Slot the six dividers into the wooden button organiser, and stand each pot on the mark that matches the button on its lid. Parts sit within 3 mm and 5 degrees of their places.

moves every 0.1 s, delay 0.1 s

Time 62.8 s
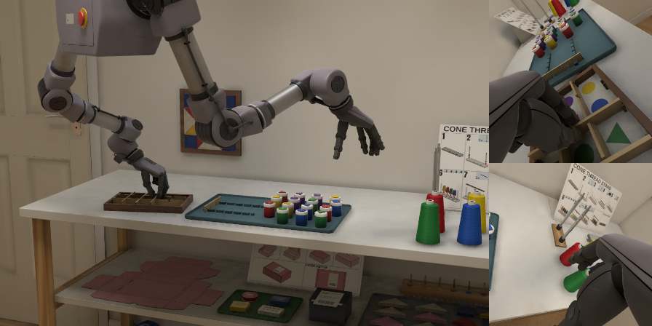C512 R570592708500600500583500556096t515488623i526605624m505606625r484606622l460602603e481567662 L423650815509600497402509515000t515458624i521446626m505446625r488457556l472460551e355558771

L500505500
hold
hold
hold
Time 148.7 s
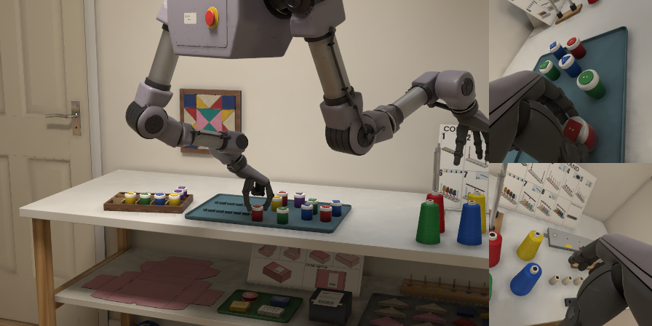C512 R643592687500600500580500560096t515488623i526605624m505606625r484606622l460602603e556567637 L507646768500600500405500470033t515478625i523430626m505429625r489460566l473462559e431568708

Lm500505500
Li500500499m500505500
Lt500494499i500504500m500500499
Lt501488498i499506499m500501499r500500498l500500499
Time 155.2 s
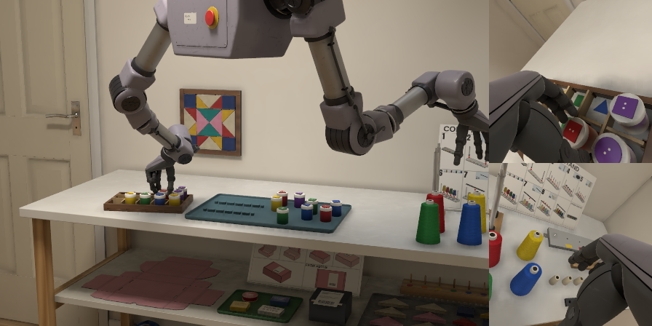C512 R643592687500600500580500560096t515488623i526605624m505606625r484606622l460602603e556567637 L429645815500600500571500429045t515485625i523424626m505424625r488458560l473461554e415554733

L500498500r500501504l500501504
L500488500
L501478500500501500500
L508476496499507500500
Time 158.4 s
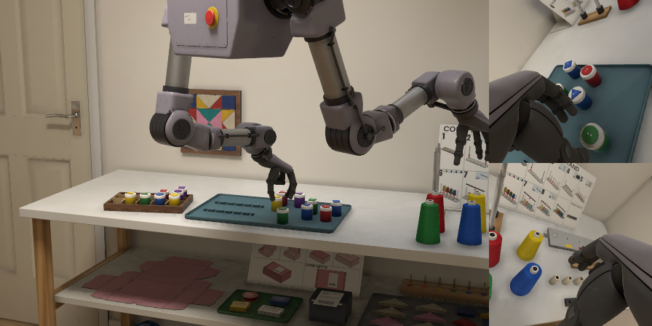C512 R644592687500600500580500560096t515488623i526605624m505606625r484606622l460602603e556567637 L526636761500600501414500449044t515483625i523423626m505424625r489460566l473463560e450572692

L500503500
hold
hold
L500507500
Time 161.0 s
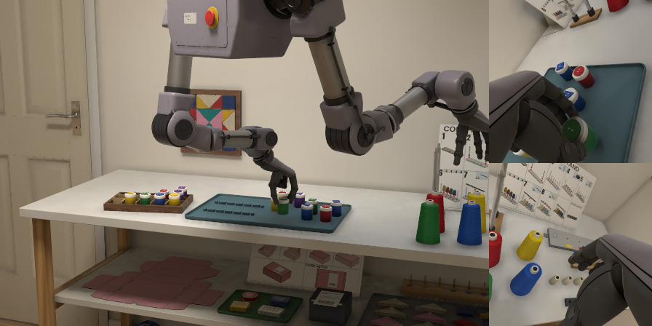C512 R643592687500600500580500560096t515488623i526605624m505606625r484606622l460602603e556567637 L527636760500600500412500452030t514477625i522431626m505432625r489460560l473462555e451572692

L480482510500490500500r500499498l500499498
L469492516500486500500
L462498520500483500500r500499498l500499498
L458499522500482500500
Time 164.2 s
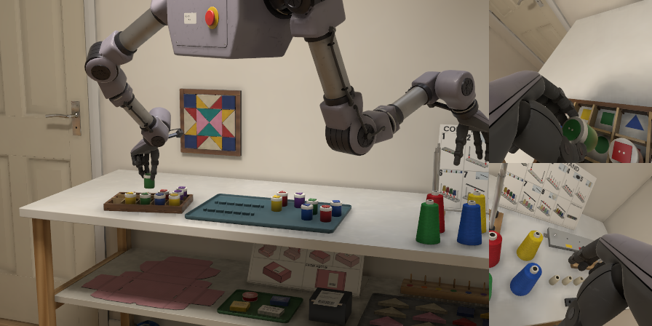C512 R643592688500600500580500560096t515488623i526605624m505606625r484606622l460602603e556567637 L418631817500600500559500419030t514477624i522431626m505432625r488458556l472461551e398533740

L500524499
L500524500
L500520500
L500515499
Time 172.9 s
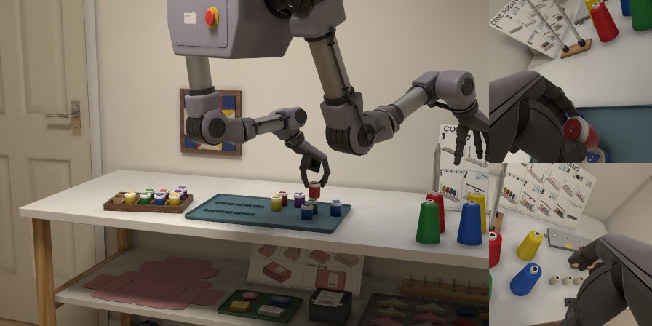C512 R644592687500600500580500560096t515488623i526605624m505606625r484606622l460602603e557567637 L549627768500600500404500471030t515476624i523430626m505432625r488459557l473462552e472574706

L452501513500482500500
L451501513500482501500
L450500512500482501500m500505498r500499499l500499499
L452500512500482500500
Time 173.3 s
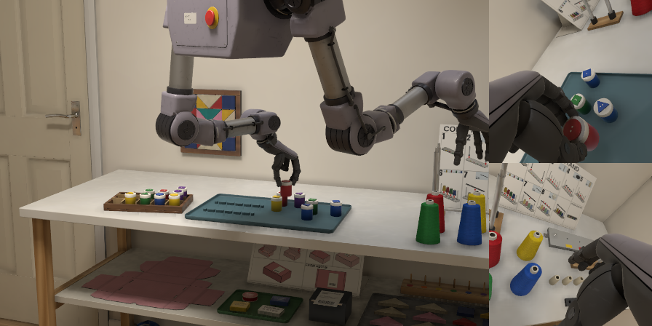C512 R643592687500600500580500560096t515488623i526605624m505606625r484606622l460602603e557567637 L527627774500600500415500447030t515477625i523430625m505432625r488458557l472461552e452573705

L450501512500481500500
L450500513501482500500
L452500512501482500500
L452500512500482500500
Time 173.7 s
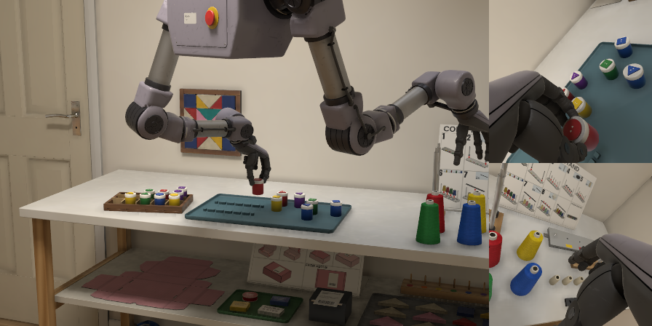C512 R643592687500600500580500560096t515488623i526605624m505606625r484606622l460602603e557567637 L505627779501600500434501425030t515477625i522431625m505432625r488457556l472460551e432568706

L451500512500482500500
L450500513500481501500
L452501512500482501500
L452501512500482500500
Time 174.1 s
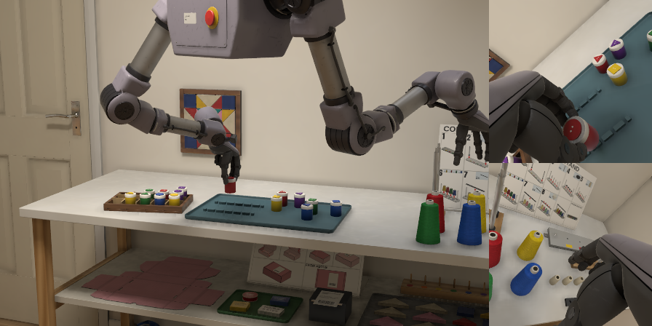C512 R643592687500600500580500560096t515488623i526605624m505606625r484606622l460602603e557567637 L483627785500600500457500410030t515477625i522431625m505432625r488457556l472460551e413558712

L450500513500481500500
L450500513500481500500
L451500513500481500500
L451500512500481500500
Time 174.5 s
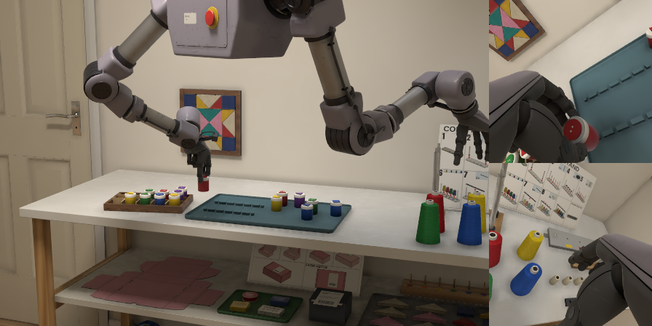C512 R643592687500600500580500560096t515488623i526605624m505606625r484606622l460602603e557567637 L461627790500600500483500401030t515477625i522431625m505432625r488457556l472460551e400545720

L450500512500482500500
L450500513500481501500
L452500513500481501500
L452500512501482500500
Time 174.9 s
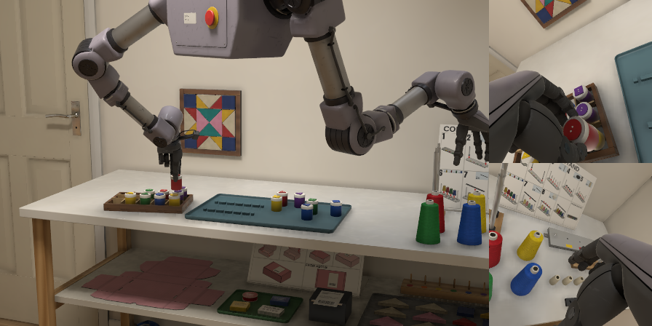C512 R643592688500600500580500560096t515488623i526605624m505606625r484606622l460602603e556567637 L440627796500600500512500401030t515477625i522431625m505432625r488457556l472460551e392530730

L449500512501482500500
L450500512500481500500
L451500513500481500500
L452499513500482501500
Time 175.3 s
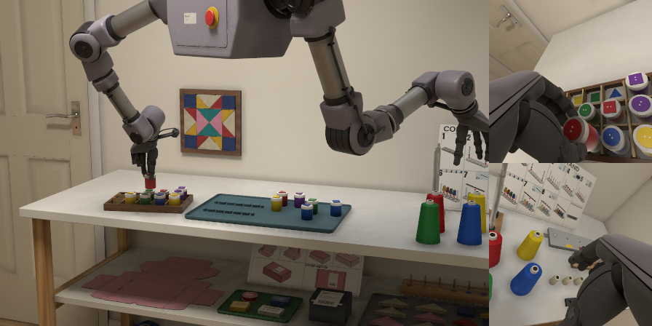C512 R643592687500600500580500560096t515488623i526605624m505606625r484606622l460602603e556567637 L418627801501600500539500408030t515477625i522431625m505432625r488457556l472460551e390519739

L452499512500482501500
L455500511500483500500
L461501509500486500500
L472507507500489501500
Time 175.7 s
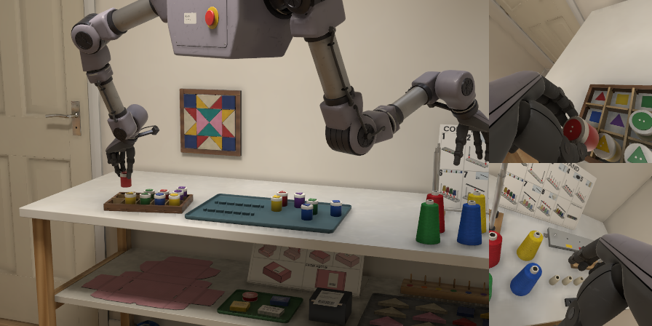C512 R643592687500600500580500560096t515488623i526605624m505606625r484606622l460602603e556567637 L397627807501600500562500421030t515477625i522431625m505432625r488457556l472460551e390513744

L484512504500492501500
L494510500
hold
L500500501
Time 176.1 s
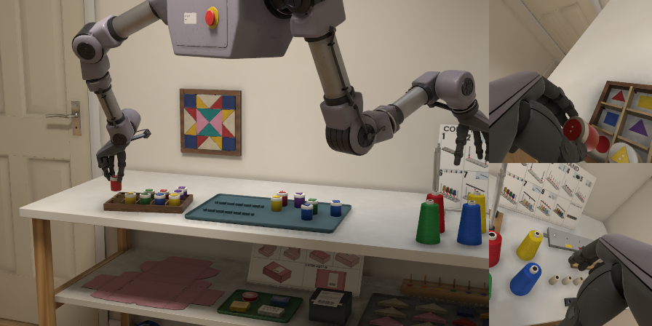C512 R644592687500600500580500560096t515488623i526605624m505606625r484606622l460602603e556567637 L391631808500600500569500427030t515477625i522431625m505432625r488457556l472460551e391519741

hold
L500502500
L499510499
L499519498
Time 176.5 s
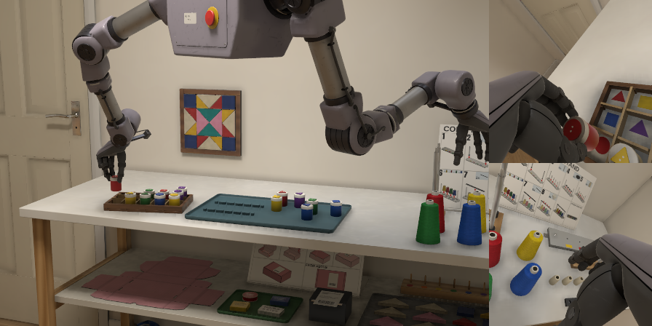C512 R643592688500600500580500560096t515488623i526605624m505606625r484606622l460602603e556567637 L391632808500600500569500427030t515477625i522431625m505432625r488457556l472460551e391520740

L500525498
L500526499
L500521500
L500514500
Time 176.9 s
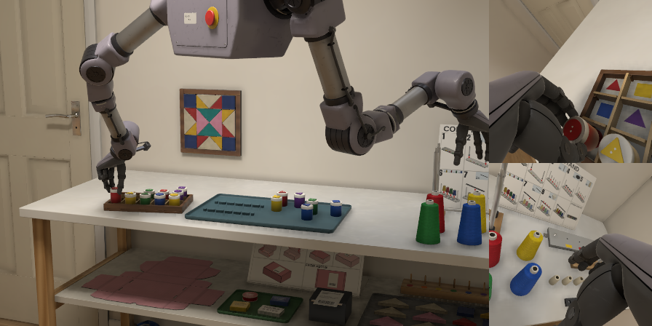C512 R643592687500600500580500560096t515488623i526605624m505606625r484606622l460602603e556567637 L390642808500600500569500427030t515477625i522431625m505432625r488457556l472460551e396534733

L500506500
hold
hold
hold
Lt501494499i500503500m500502500
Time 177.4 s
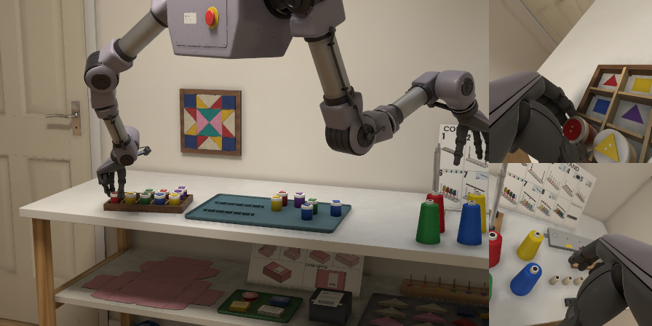C512 R643592688500600500580500560096t515488623i526605624m505606625r484606622l460602603e556567637 L390645808500600500569500427030t515477625i522431625m505432625r488457556l472460551e399539732

Lt500501500i500501500m500501500
Li500499500m500499500
Lt500501500
Li500499500m500499500
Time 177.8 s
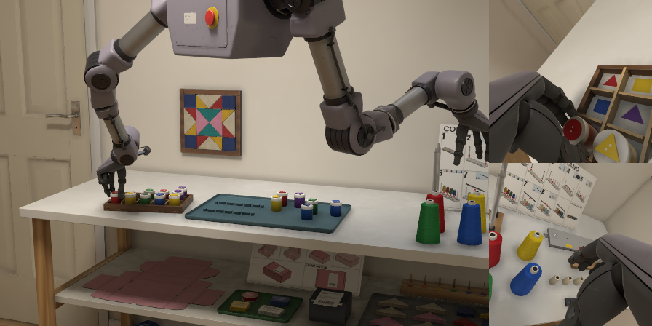C512 R643592687500600500580500560096t515488623i526605624m505606625r484606622l460602603e556567637 L390645808500600500569500427033t515479625i523429625m505431625r488457556l472460551e398539732

Lt500501500i500499500m500499500
Lt500505500i500495500m500494500
Li501494500m500492500r500502505l500501504
Lt500503500i500496500m500494500r500501505l501503505
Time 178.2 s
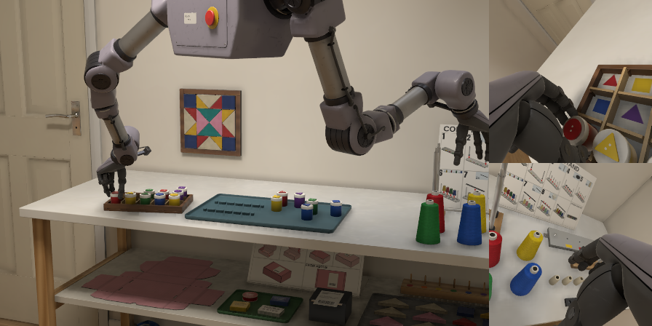C512 R643592687500600500580500560096t515488623i526605624m505606625r484606622l460602603e556567637 L390645808500600500569500427039t515481625i523426625m505427625r488458556l472460551e398539732

Li500499500m500498500r500500506l501502506
Lr500501506l500501505
hold
L500494501r500501503l500500502
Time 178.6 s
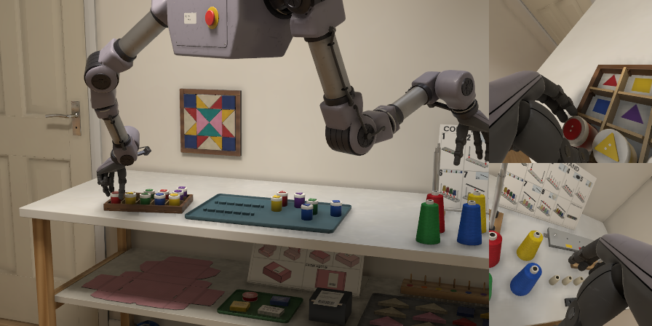C512 R643592687500600500580500560096t515488623i526605624m505606625r484606622l460602603e556567637 L390645808500600500569500427044t515483625i523424625m505424625r489459564l473462558e398539732

L500482501
L504475499500504500500
L514477497500511500500
L525485494499516500500
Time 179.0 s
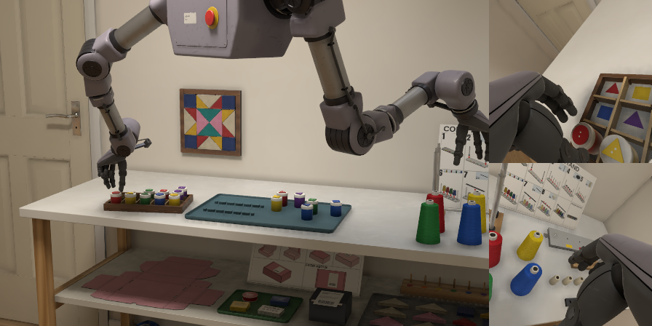C512 R643592688500600500580500560096t515488623i526605624m505606625r484606622l460602603e556567637 L392637808500600501565501424044t515483625i523424625m505424625r489460566l473462559e394530734

L532492492499518499500
L534497491500518499500
L534500491500518500500
L536501491500518500500
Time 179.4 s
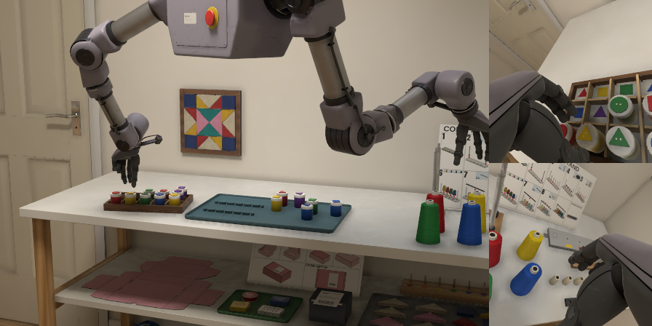C512 R643592687500600500580500560096t515488623i526605624m505606625r484606622l460602603e556567637 L406634804500600500542500409044t515483625i523424625m505424625r489460566l473462559e390523735

L537500492500518499500
L536500492500518499500
L535500492500518500500
L535500492500519500500
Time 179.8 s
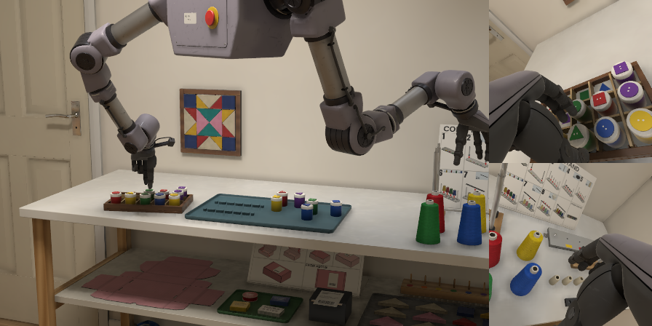C512 R643592688500600500580500560096t515488623i526605624m505606625r484606622l460602603e556567637 L422634800500600500516500401044t515483625i523424625m505424625r489460566l473462559e390526732

L535500492500519499500
L536500491499518499500
L536500491499518500500
L536500492500518500500
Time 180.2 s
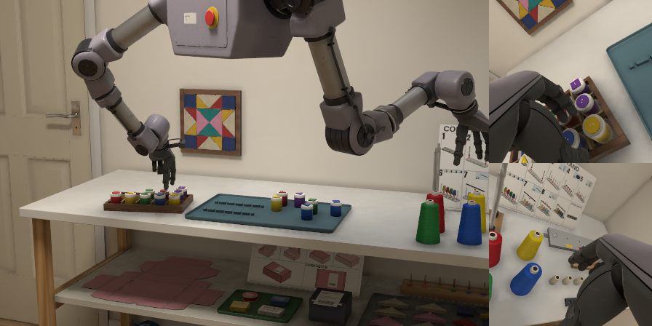C512 R643592687500600500580500560096t515488623i526605624m505606625r484606622l460602603e556567637 L438634796500600500487500401044t515483625i523424625m505424625r489460566l473462559e392530729

L535501492500518499500
L535500492500519499500
L536500492500519500500
L536500491500518500500
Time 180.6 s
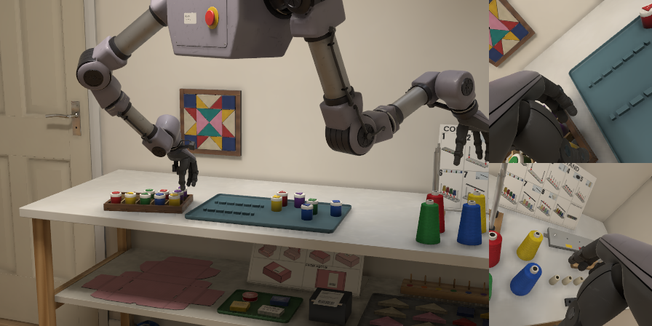C512 R643592687500600500580500560096t515488623i526605624m505606625r484606622l460602603e556567637 L453634793500600500460500408044t515483625i523424625m505424625r489460566l473462559e395537726

L535500491500518500500
L536500491500519500500
L536500492500519500500
L536500492500519500500
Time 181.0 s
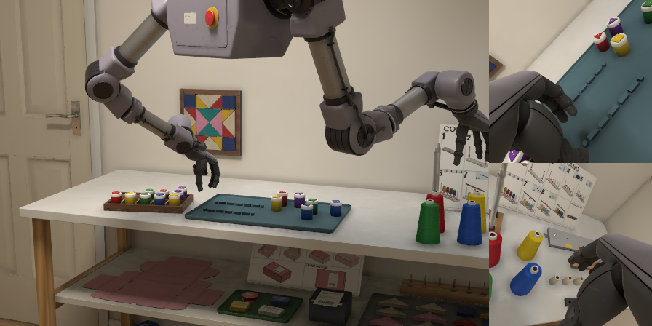C512 R643592688500600500580500560096t515488623i526605624m505606625r484606622l460602603e556567637 L469634789500600500436500423044t515483625i523424625m505424625r489460566l473462559e400545723

L534499492500518500500
L536499492500519500500
L536500492500519500500
L535499492500519500500
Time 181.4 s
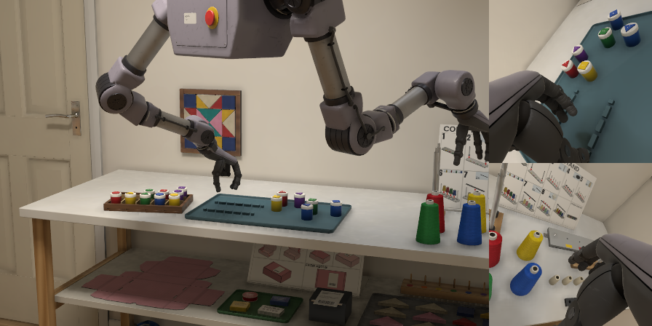C512 R643592687500600500580500560096t515488623i526605624m505606625r484606622l460602603e556567637 L485634785500600500417500444044t515483625i523424625m505424625r489460566l473462559e408552722

L534500491500519500500
L535500491500519500500
L536500492500519500500
L536500492499518500500
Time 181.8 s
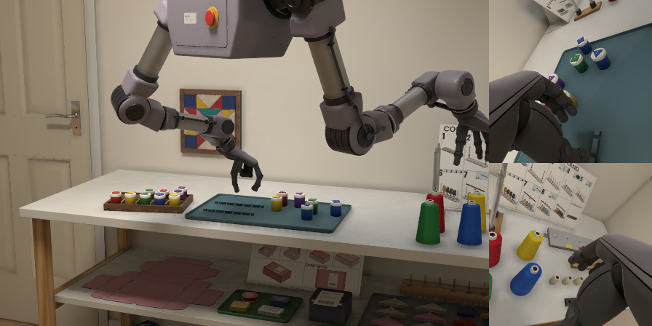C512 R643592687500600500580500560096t515488623i526605624m505606625r484606622l460602603e556567637 L501634781500600501405501470044t515483625i523424625m505424625r489460566l473462559e419560723

L535499492499518500500
L536499492500519500500
L535500492500518500500
L536500492500518500500
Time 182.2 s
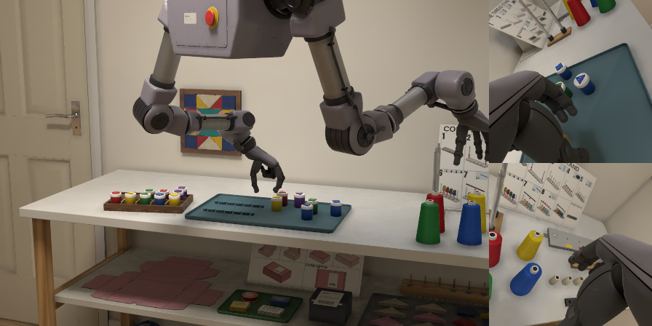C512 R643592687500600500580500560096t515488623i526605624m505606625r484606622l460602603e556567637 L517634777500600500400500498044t515483625i523424625m505424625r489460566l473462559e434567724

L535500492500518500500
L535499492500518500500
L535499492500518500500
L535501492500518500500
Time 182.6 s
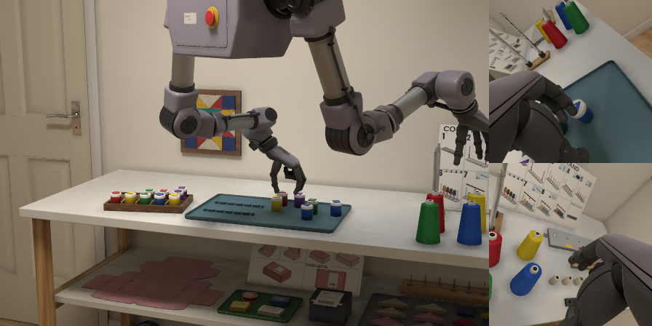C512 R643592687500600500580500560096t515488623i526605624m505606625r484606622l460602603e556567637 L532634774500600500403500525044t515483625i523424625m505424625r489460566l473462559e452571725

L534503492500518500500
L527507494500515500500
L517514496500512500500
L507515498500508500500
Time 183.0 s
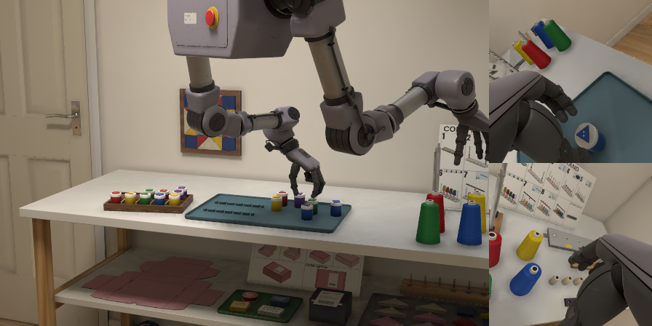C512 R644592687500600500580500560096t515488623i526605624m505606625r484606622l460602603e556567637 L546636771500600500413500548044t515483625i523424625m505424625r489460566l473462559e471571727

L502507499
hold
hold
hold
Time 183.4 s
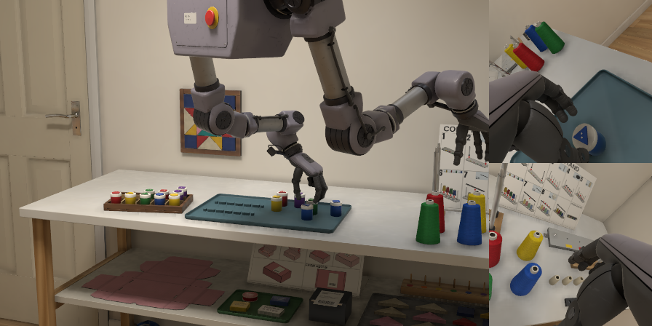C512 R643592687500600500580500560096t515488623i526605624m505606625r484606622l460602603e556567637 L547639770500600500415500553044t515483625i523424625m505424625r489460566l473462559e475570729

L500508500
L500515500
L500515500
L500512500
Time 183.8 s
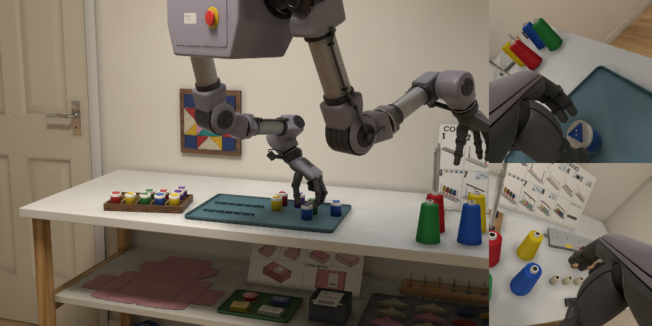C512 R644592687500600500580500560096t515488623i526605624m505606625r484606622l460602603e556567637 L547643770500600500415500553044t515483625i523424625m505424625r489460566l473462559e477570729

L500507500
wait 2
Lt500497500i500502500m500502500
Lt500494500i500505500m500505500
Lm500505500
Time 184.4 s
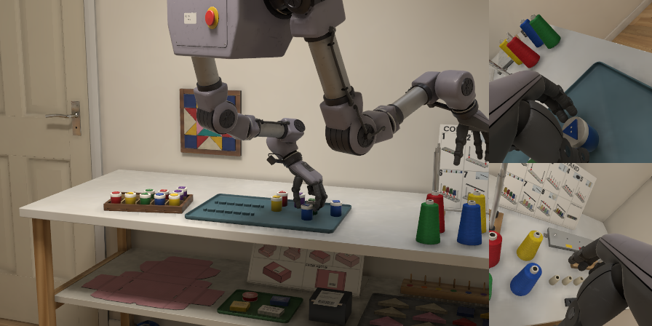C512 R643592687500600500580500560096t515488623i526605624m505606625r484606622l460602603e556567637 L547646770500600500415500553043t515483625i523424625m505424625r489460566l473462559e478569730

Lt500495500i500505500m500505500
Lt500495500i500505500m500505500
Lt501500500i500501500m500505500
Lt501497499i500501499m500501499
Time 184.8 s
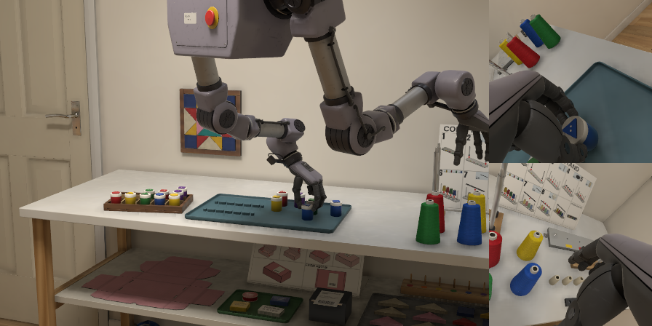C512 R643592687500600500580500560096t515488623i526605624m505606625r484606622l460602603e556567637 L547646770500600500415500553033t514477625i523429626m505430626r489460566l473462559e478569730

Lt501492498i500503499m500502499r500500499
Lt500487497i500505499m500503498r500500497l500500497
Lm500504499
L500498500i500506499m500505499r500500497
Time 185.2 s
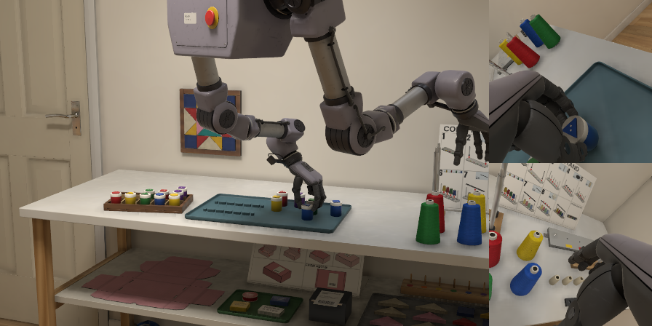C512 R643592687500600500580500560096t515488623i526605624m505606625r484606622l460602603e556567637 L547646770500600500415500553031t515476624i523429625m505431625r489460565l473462559e478569730

L500487500t501490498r500500497l500500498
L500474500i499507499m500505498l500500498
L500466501500498501500r500500497l500500498
L498465501500495501500t502489498m500505498l500499498
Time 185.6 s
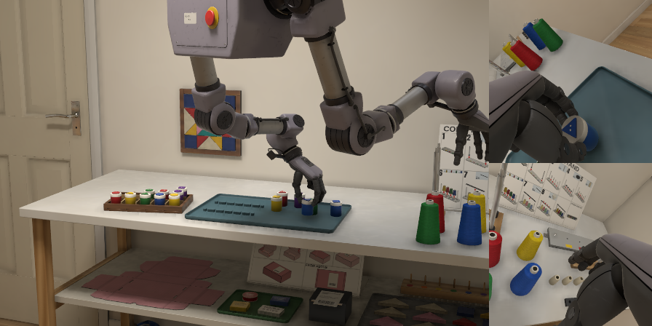C512 R643592687500600500580500560096t515488623i526605624m505606625r484606622l460602603e556567637 L547640770500600500415500553030t514476624i523429625m505431625r489460561l473462555e475570728

L491473505500490500500t502488498r500499497l500499498
L482483509499485500500l500499498
L476492511499482500500r500499498l500499498
L474497513500481500500
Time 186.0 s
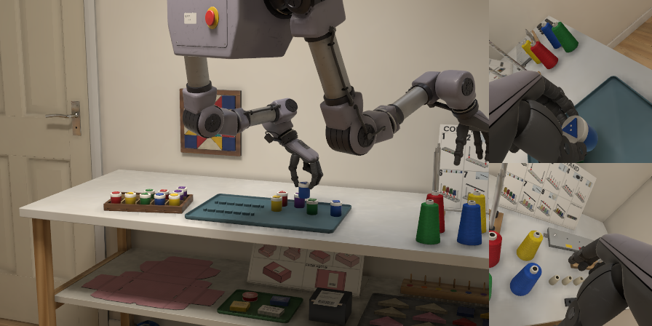C512 R644592687500600500580500560096t515488623i526605624m505606625r484606622l460602603e557567637 L543628772500600500408500539030t515476624i523430626m505431625r488459557l473461553e466571727

L473500513500481500500
L473500514500481500500r500499499l500499499
L473501513500482500500
L472501513500481500500
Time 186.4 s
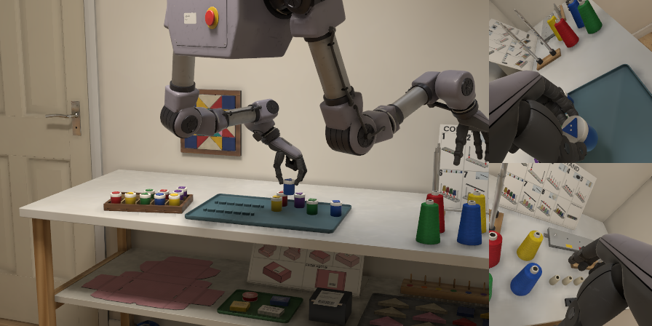C512 R643592687500600500580500560096t515488623i526605624m505606625r484606622l460602603e556567637 L531627778500600500401500511030t515476624i523430626m505431625r488458556l472461551e451570727

L473500513501481500500
L473500513501481500500
L473500513500482500500
L474500513500482500500
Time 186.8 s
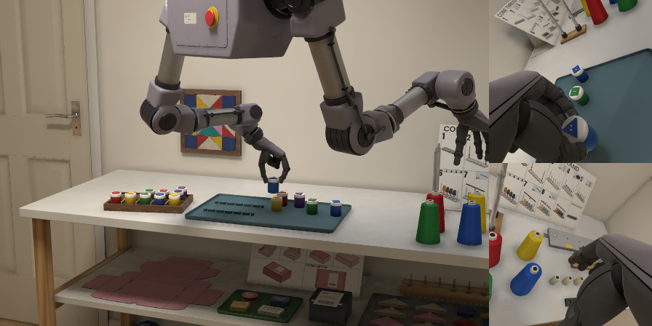C512 R644592687500600500580500560096t515488623i526605624m505606625r484606622l460602603e556567637 L519627784500600500402500482030t515476624i523430626m505431625r488458556l472460551e437567726

L473500514500481500500
L472501513500481500500
L473501513501481500500
L473500513501481500500
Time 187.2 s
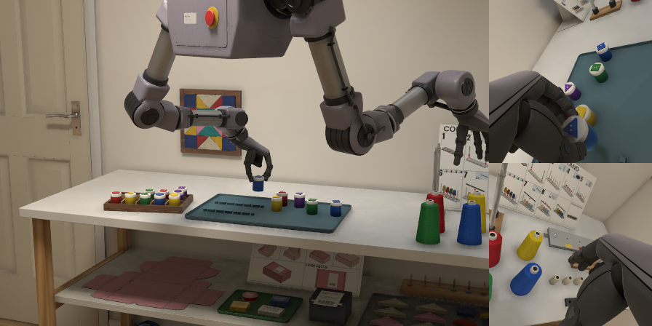C512 R643592687500600500580500560096t515488623i526605624m505606625r484606622l460602603e556567637 L507627790500600499410500455030t515476624i523430626m505431625r488458556l472460551e426563727

L474500513500481500500
L474500513500481500500
L473500513500481500500
L473501513500482501500
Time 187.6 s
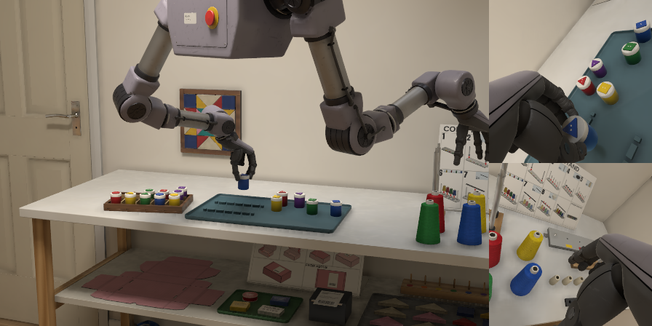C512 R644592687500600500580500560096t515488623i526605624m505606625r484606622l460602603e556567637 L495627796501600500427500431030t515476624i523430626m505431625r488458556l472460551e418559727

L473500514500481501500
L473500513500481500500
L472500513501481500500
L473500513501481500500
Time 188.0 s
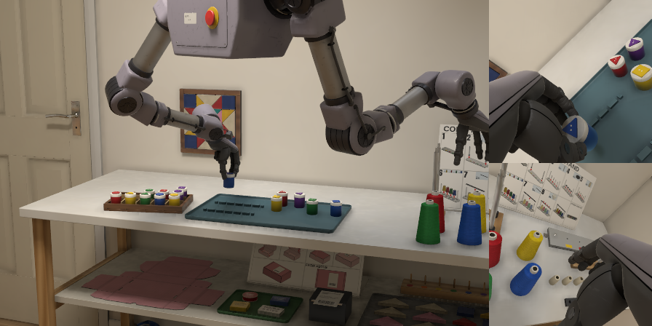C512 R644592687500600500580500560096t515488623i526605624m505606625r484606622l460602603e556567637 L483627802500600499449500414030t515476624i523430626m505431625r488458556l472460551e413554728

L474500513500481500500
L473500514500481500500
L473500514500481501500
L474500512500481501500
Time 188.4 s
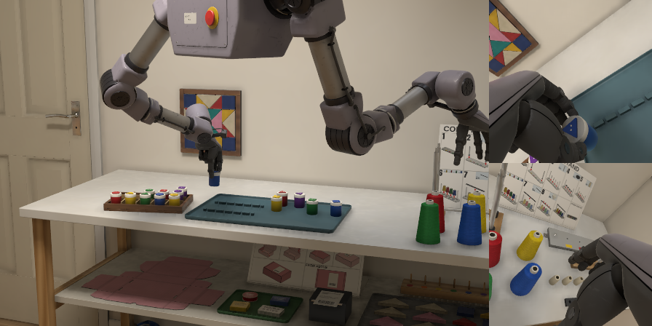C512 R644592687500600500580500560096t515488623i526605624m505606625r484606622l460602603e556567637 L471627808500600500477500403030t515476624i523430626m505431625r488458556l472460551e409550731

L474500513500481500500
L473500513500481500500
L473500513500482500500
L473500513500482500500
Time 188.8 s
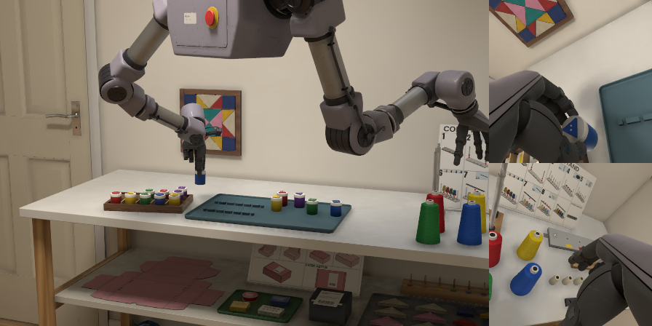C512 R643592687500600500580500560096t515488623i526605624m505606625r484606622l460602603e556567637 L459627814500600500506500400030t515476624i523430626m505431625r488458556l472460551e407547735

L473500513500481501500
L474500513500481501500
L474500514500481500500
L473500514501481500500
